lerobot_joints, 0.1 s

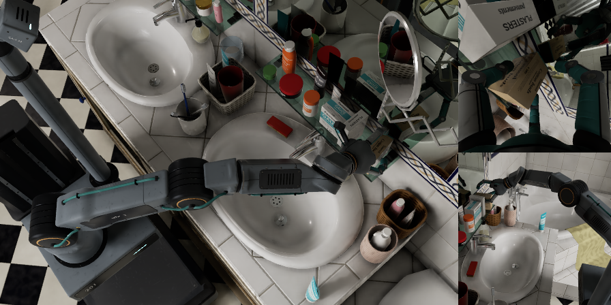R joints -56 65 39 40 46 -21, 427 778 294, -5 83 -56, 83 34 44, 77, tips 0 -47 146, 39 23 146, -41 23 147. Torso joints 586. Camera 696 187 1471, -39 21 -90, 62 78 -9
{"j1.pos": -56.3, "j2.pos": 64.6, "j3.pos": 38.6, "j4.pos": 39.9, "j5.pos": 45.7, "j6.pos": -21.0, "grip.pos": 54, "thumb_x.pos": 0.0, "thumb_y.pos": -46.6, "thumb_z.pos": 146.5, "index_x.pos": 39.3, "index_y.pos": 22.7, "index_z.pos": 146.1, "middle_x.pos": -40.8, "middle_y.pos": 23.3, "middle_z.pos": 146.6, "t1.pos": 586.1}

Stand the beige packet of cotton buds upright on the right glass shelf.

{"j1.pos": -55.1, "j2.pos": 59.4, "j3.pos": 46.1, "j4.pos": 42.9, "j5.pos": 45.2, "j6.pos": -24.9, "grip.pos": 54, "thumb_x.pos": 0.0, "thumb_y.pos": -46.7, "thumb_z.pos": 146.4, "index_x.pos": 39.0, "index_y.pos": 22.9, "index_z.pos": 145.9, "middle_x.pos": -40.5, "middle_y.pos": 23.2, "middle_z.pos": 146.5, "t1.pos": 586.2}
